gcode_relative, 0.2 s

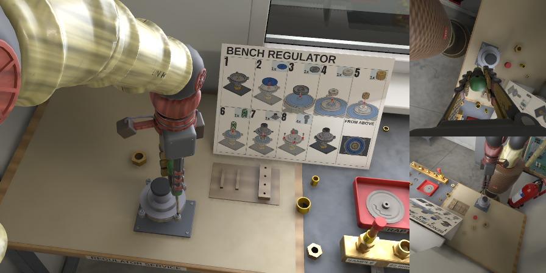R 400 -95 257, 0 5 -100, 95 32 1, 30. Camera -37 -179 950, 61 4 -79, 7 -100 1

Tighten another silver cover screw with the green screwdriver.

G91 G1 X-0.2 Y-0.1 Z0.6 A-0.6 B0.4 C25.7 S21.3
